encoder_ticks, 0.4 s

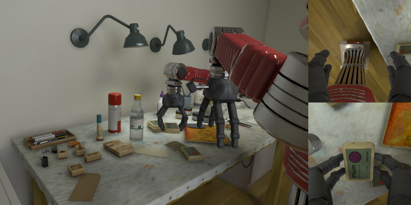R joints 93 84 -70 120 -86 98 42, 426 -426 81, 0 1 -100, -99 10 0, 60, tips 19 -39 146, 18 37 146, -18 37 146, -18 -39 146. L joints 115 6 -75 104 -74 102 11, 393 -68 191, 0 0 -100, 0 -100 0, 126, tips 18 74 147, 18 -74 147, -18 -74 147, -18 74 147. Torso joints 230. Camera 651 483 401, -15 -96 -23, -99 14 5
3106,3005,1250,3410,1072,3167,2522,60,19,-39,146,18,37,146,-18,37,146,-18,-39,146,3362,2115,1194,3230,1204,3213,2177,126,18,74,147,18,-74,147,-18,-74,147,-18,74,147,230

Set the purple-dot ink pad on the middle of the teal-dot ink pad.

3085,3064,1261,3322,1061,3160,2275,45,19,-23,143,18,13,141,-18,13,141,-18,-13,141,3362,2115,1194,3231,1204,3213,2177,126,18,74,147,18,-74,147,-18,-74,147,-18,74,147,230
